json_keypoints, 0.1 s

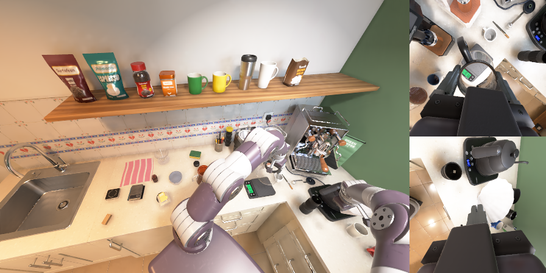R 654 -185 278, 41 -26 -87, 75 -45 49, 3. L 622 153 264, 30 0 -96, -1 -100 0, 77. Base. Head 48 42. Camera 2 62 944, 50 55 -67, 74 -67 0
{"right": {"points": [605.0, -153.6, 382.3, 645.8, -180.1, 272.0, 662.7, -190.4, 283.1]}, "left": {"points": [586.6, 153.2, 378.8, 621.5, 104.4, 264.0, 622.6, 201.7, 264.2]}, "base": [0.0, 0.0, 0.000], "head": [0.837, 0.732]}

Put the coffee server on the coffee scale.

{"right": {"points": [604.9, -153.6, 382.4, 646.7, -180.7, 272.7, 661.6, -189.8, 282.5]}, "left": {"points": [594.3, 145.3, 342.4, 630.2, 100.9, 228.1, 632.3, 188.7, 228.4]}, "base": [-0.1, 0.1, 0.000]}
